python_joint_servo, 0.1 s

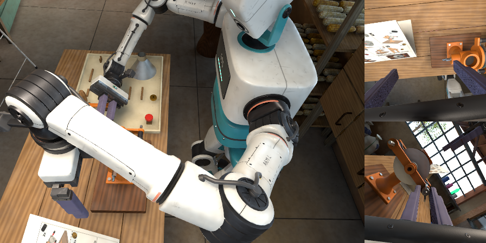R joints 94 20 -133 80 55 52 167, 504 99 159, 1 100 0, 66 -1 75, 22. L joints 134 50 -114 80 -65 106 -150, 470 350 311, 0 0 -100, 4 -100 0, 128. Torso joints 354. Base. Camera 305 577 835, -6 -59 -80, -100 2 6
right.servo_j([1.643, 0.353, -2.317, 1.396, 0.959, 0.901, 2.914])
right.gripper.move(0.022)
left.servo_j([2.337, 0.874, -1.985, 1.400, -1.138, 1.848, -2.618])
left.gripper.move(0.128)
torso.move(0.354)
base.move(0.000, 0.000, 0.000)

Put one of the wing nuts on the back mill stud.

right.servo_j([1.640, 0.351, -2.314, 1.396, 0.960, 0.898, 2.909])
right.gripper.move(0.047)
